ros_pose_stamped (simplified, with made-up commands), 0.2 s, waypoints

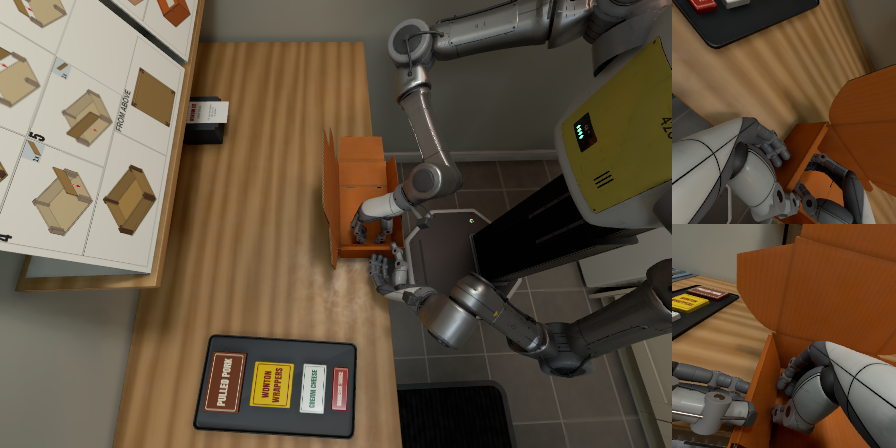R 529 69 40, 1 36 -93, 97 -23 -8, 20, tips 16 34 134, 24 71 135, 6 71 135, -11 71 131. L 505 122 78, 7 -97 -24, -51 -24 83, 46, tips 13 -19 134, 25 -83 135, 6 -80 135, -12 -83 131. Base. Camera 654 307 814, -4 -34 -94, -100 5 3
right_pose: {position: {x: 0.5294, y: 0.0694, z: 0.0398}, orientation: {x: -0.777, y: -0.602, z: -0.116, w: 0.143}}
right_gripper: {position: 0.0203}
right_thumb: {thumb_x: 0.0159, thumb_y: 0.0341, thumb_z: 0.1340}
right_index: {index_x: 0.0241, index_y: 0.0706, index_z: 0.1354}
right_middle: {middle_x: 0.0064, middle_y: 0.0706, middle_z: 0.1353}
right_ring: {ring_x: -0.0111, ring_y: 0.0712, ring_z: 0.1314}
left_pose: {position: {x: 0.5046, y: 0.1218, z: 0.0776}, orientation: {x: 0.763, y: -0.188, z: 0.191, w: 0.588}}
left_gripper: {position: 0.0462}
left_thumb: {thumb_x: 0.0134, thumb_y: -0.0191, thumb_z: 0.1340}
left_index: {index_x: 0.0247, index_y: -0.0826, index_z: 0.1355}
left_middle: {middle_x: 0.0065, middle_y: -0.0803, middle_z: 0.1347}
left_ring: {ring_x: -0.0116, ring_y: -0.0828, ring_z: 0.1311}
base: {forward: 0.0000, left: 0.0000, turn_left: 0.000}

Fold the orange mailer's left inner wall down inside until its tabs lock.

right_pose: {position: {x: 0.5266, y: 0.0722, z: 0.0400}, orientation: {x: -0.767, y: -0.613, z: -0.116, w: 0.150}}
right_gripper: {position: 0.0219}
right_thumb: {thumb_x: 0.0149, thumb_y: 0.0322, thumb_z: 0.1344}
right_index: {index_x: 0.0251, index_y: 0.0702, index_z: 0.1354}
right_middle: {middle_x: 0.0063, middle_y: 0.0707, middle_z: 0.1353}
right_ring: {ring_x: -0.0111, ring_y: 0.0711, ring_z: 0.1314}
left_pose: {position: {x: 0.5001, y: 0.1152, z: 0.0780}, orientation: {x: 0.762, y: -0.176, z: 0.199, w: 0.590}}
left_gripper: {position: 0.0460}
left_thumb: {thumb_x: 0.0135, thumb_y: -0.0188, thumb_z: 0.1340}
left_index: {index_x: 0.0252, index_y: -0.0836, index_z: 0.1358}
left_middle: {middle_x: 0.0065, middle_y: -0.0786, middle_z: 0.1349}
left_ring: {ring_x: -0.0116, ring_y: -0.0827, ring_z: 0.1311}
